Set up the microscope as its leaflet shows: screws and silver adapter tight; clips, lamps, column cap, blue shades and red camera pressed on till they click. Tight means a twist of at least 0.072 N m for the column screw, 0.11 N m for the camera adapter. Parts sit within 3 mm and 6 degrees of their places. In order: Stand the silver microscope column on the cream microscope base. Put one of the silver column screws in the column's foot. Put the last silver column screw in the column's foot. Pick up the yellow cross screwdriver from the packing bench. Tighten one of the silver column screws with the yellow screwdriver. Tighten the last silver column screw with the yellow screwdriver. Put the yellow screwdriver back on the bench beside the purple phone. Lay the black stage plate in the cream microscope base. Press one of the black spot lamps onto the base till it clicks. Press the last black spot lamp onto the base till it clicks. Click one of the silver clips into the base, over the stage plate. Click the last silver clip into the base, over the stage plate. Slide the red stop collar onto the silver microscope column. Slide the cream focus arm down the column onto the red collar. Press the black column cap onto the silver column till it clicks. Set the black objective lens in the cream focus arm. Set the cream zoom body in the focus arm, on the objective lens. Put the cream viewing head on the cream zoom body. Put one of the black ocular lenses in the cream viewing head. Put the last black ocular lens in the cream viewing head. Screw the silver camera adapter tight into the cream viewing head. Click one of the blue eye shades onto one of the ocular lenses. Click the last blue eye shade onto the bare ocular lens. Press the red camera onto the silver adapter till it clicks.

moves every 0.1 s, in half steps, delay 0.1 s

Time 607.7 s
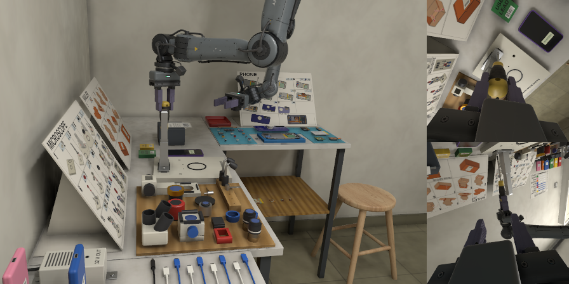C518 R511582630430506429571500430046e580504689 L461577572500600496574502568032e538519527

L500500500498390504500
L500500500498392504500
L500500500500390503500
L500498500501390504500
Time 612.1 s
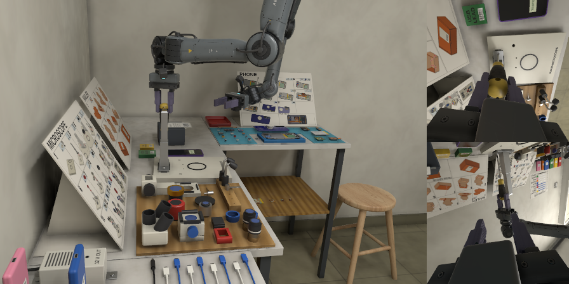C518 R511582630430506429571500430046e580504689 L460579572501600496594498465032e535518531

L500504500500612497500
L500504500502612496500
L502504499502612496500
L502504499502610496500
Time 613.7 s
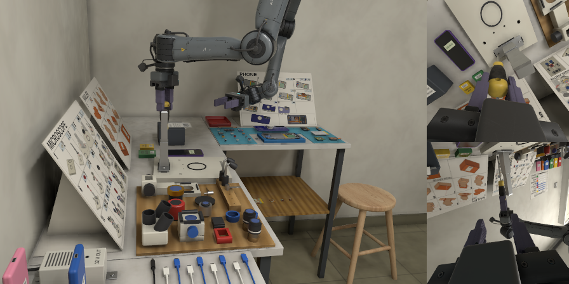C518 R511582630430506429571500430046e580504689 L461577572501600496451497413032e533518533

L500500500501390504500
L500500500501392504500
L500500500498392504500
L500498500498390504500
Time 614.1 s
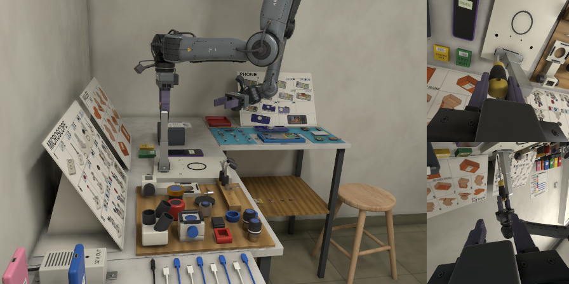C518 R511582630430506429571500430046e580504689 L460577572500600497542497409032e537519530

L500500500498390504500
L500500500499392506500
L500500500499392506500
L500500500500392503500
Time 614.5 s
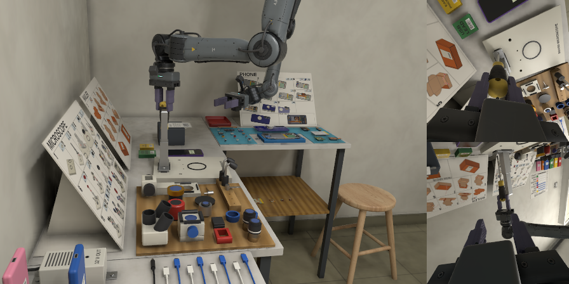C518 R511582630430506429571500430046e580504689 L461577572500600496596499471032e538519528

L500500500500390503500
L498498501499390506500
L500498500499392506500
L500500500500392503500
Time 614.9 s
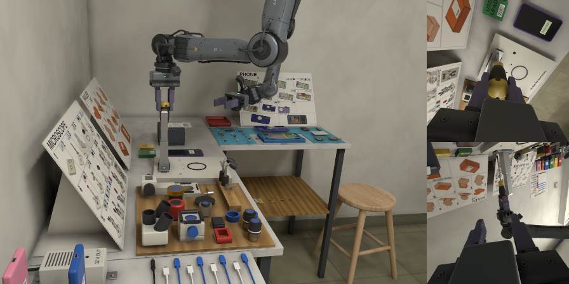C518 R511582630430506429571500430046e580504689 L461577572500600496591501542032e538519527

L500500500500390503500
L500500500498390504500
L500500500498390504500
L500500500500392503500
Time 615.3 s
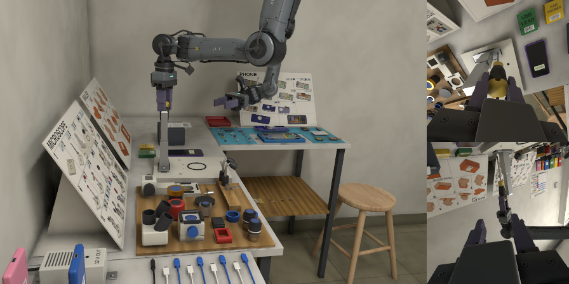C518 R511582630430506429571500430046e580504689 L461577572500600496519504598032e535518527

L500498500501392504500
L500500500498392504500e475496510
L500500500498390504500
L498498501498390504500
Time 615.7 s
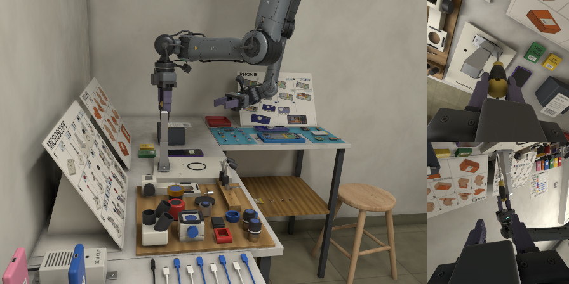C518 R511582630430506429571500430046e580504689 L461577572500600496440503580032e531518529

L500500500500392503500
L499500498501392504500e491498508
L500500500498390504500e499500498
L500500500498390504500e499500496
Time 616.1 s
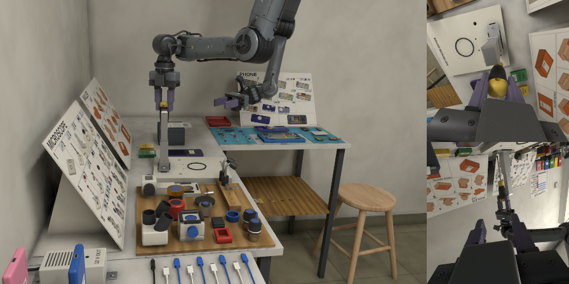C518 R511582630430506429571500430046e580504689 L461577572500600497400501509032e528517531

L499498498499398506500e500500500
L500498500500438503500
L500500500500478500500
hold
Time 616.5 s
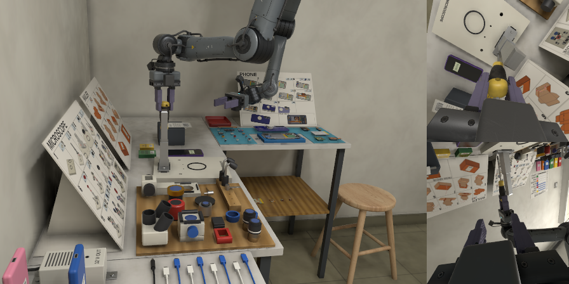C518 R511582630430506429571500430046e580504689 L461577572500600496412498452032e528517531

hold
L501502502
L501506502
L501510502
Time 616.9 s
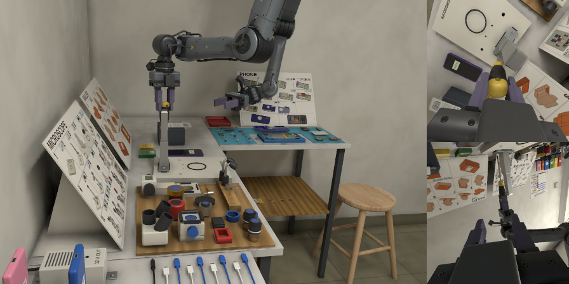C518 R511582630430506429571500430046e580504689 L461578572500600496413498451032e528517532

L500510500
L500506500
L500504500500508500500
L500504500500546497500
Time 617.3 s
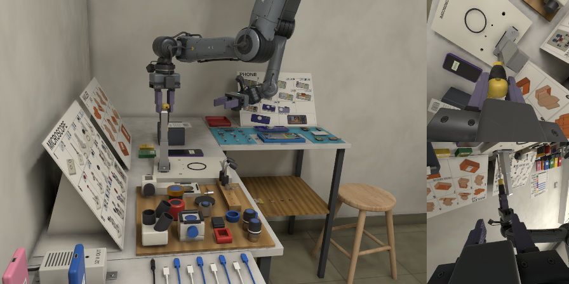C518 R511582630430506429571500430046e580504689 L460579572500600496412499453032e529517534

L502504499500586497500
L502504496500604497500
L500504497500606497500
L499504498500608497500
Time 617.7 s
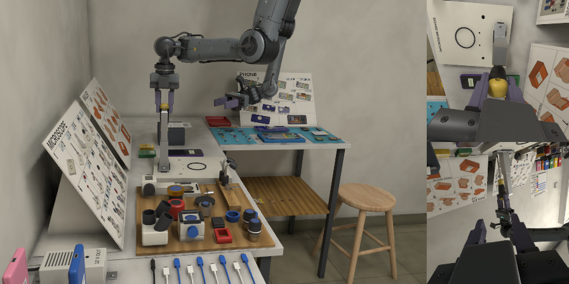C518 R511582630430506429571500430046e580504689 L461579572500600496402501522032e533518530

L500504500502608496500
L500504500502608496500
L500504500500608497500
L502504499500608497500
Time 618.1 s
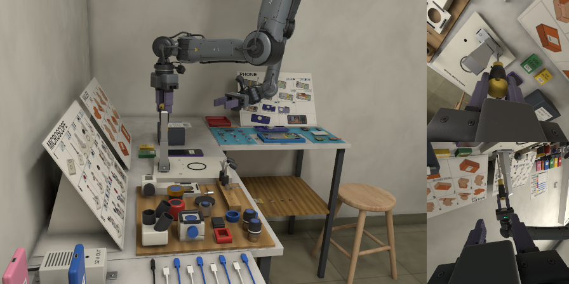C518 R511582630430506429571500430046e580504689 L460579572501600496449504586032e536518528

L502504499502608496500
L503504500502608496500
L503504500499608496500
L503504500499608496500
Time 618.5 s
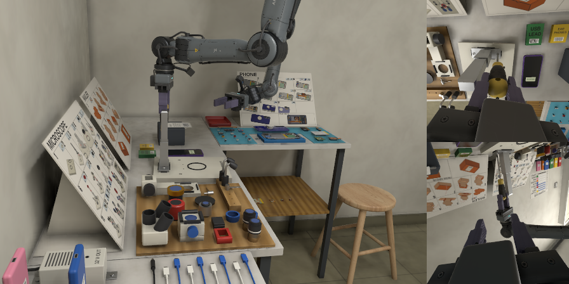C518 R511582630430506429571500430046e580504689 L460579572500600496527504596032e538519527

L502504499501608494500
L502504499500608497500
L502504499500608497500
L502504499499608496500
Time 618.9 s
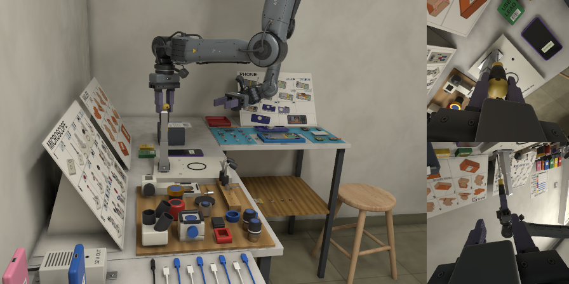C518 R511582630430506429571500430046e580504689 L461579572500600497588501547032e538519528

L500504500499608496500
L499504498500606497500
L500504497500608497500
L500504500500608497500
